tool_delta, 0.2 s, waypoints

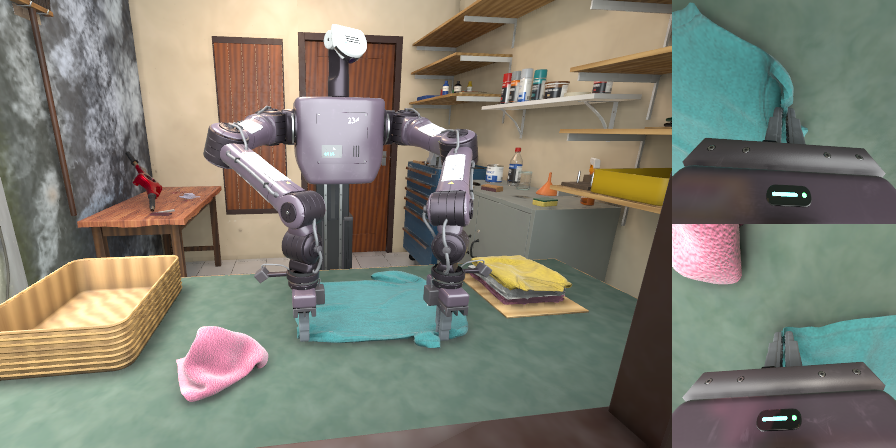R -68 439 669, 0 100 0, -13 0 99, 4. L 240 438 673, 0 100 0, 14 0 -99, 6. Base. Camera 453, 0 27 96, 100 0 0

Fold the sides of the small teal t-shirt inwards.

R502502494505500499502 L501495485501500500501 B500500500
